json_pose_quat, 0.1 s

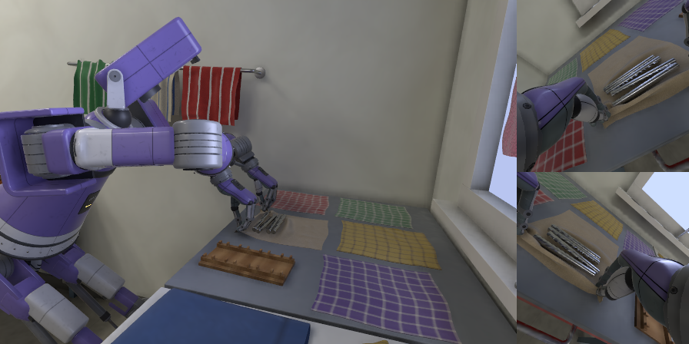R 459 70 805, 2 -1 -100, 99 -15 2, 0, tips 15 42 124, 22 53 126, 2 47 125, -12 47 121. L 501 263 802, 1 0 -100, -99 15 -1, 0, tips 15 -48 124, 22 -50 126, 6 -47 126, -13 -47 122. Base. Camera 593 -818 1157, -11 97 -21, 99 12 6
{"right": {"position": [0.459, 0.070, 0.805], "rotation": [0.009, 0.760, 0.650, 0.004], "gripper": 0.000, "thumb": [0.015, 0.042, 0.124], "index": [0.022, 0.053, 0.126], "middle": [0.002, 0.047, 0.125], "ring": [-0.012, 0.047, 0.121]}, "left": {"position": [0.501, 0.263, 0.802], "rotation": [0.002, -0.650, 0.760, -0.003], "gripper": 0.000, "thumb": [0.015, -0.048, 0.124], "index": [0.022, -0.050, 0.126], "middle": [0.006, -0.047, 0.126], "ring": [-0.013, -0.047, 0.122]}, "base": [0.000, 0.000, 0.000]}

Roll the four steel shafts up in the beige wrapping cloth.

{"right": {"position": [0.460, 0.071, 0.812], "rotation": [0.003, 0.759, 0.651, 0.001], "thumb": [0.018, 0.071, 0.111], "index": [0.020, 0.034, 0.118], "middle": [0.005, 0.038, 0.121], "ring": [-0.012, 0.047, 0.122]}, "left": {"position": [0.501, 0.263, 0.808], "rotation": [0.001, -0.650, 0.760, 0.001], "thumb": [0.019, -0.075, 0.111], "index": [0.019, -0.031, 0.117], "middle": [0.005, -0.039, 0.121], "ring": [-0.013, -0.048, 0.122]}}
